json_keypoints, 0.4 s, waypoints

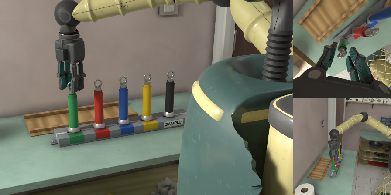R 774 208 205, 0 0 -100, -82 -58 0, 38. Base. Camera -543 507 709, 85 -37 -38, -39 -92 2
{"arm": {"points": [773.4, 207.3, 324.7, 797.4, 224.6, 204.8, 750.0, 191.1, 204.5]}, "base": [0.0, 0.0, 0.000]}

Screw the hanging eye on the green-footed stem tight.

{"arm": {"points": [774.8, 206.9, 323.9, 777.4, 235.6, 203.9, 772.8, 177.8, 204.0]}}
